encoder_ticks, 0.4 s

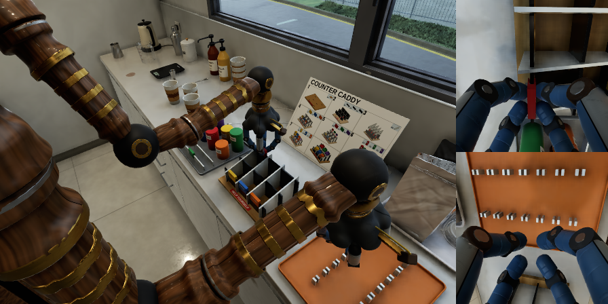R joints -27 -5 38 118 7 -100 -144, 550 -332 1055, 25 2 -97, -68 71 -16, 25, tips 0 -23 179, 22 0 178, 0 22 178, -23 0 178. L joints -59 26 65 88 -24 -97 37, 647 120 992, 3 1 -100, -71 -70 -3, 17, tips 0 18 179, 18 -1 179, 1 -19 178, -18 1 179. Torso joints 668. Base. Camera 174 -486 1641, 36 67 -65, 84 -54 -9
1746,1994,2480,3394,2128,910,414,25,0,-23,179,22,0,178,0,22,178,-23,0,178,1378,2342,2786,3049,1776,947,2471,17,0,18,179,18,-1,179,1,-19,178,-18,1,179,668,0,0,2048

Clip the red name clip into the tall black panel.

1746,1994,2480,3394,2128,910,414,25,0,-23,178,22,0,178,0,22,178,-22,0,178,1379,2337,2787,3033,1780,966,2477,15,0,16,178,17,1,178,-1,-17,178,-17,-1,178,668,0,0,2048
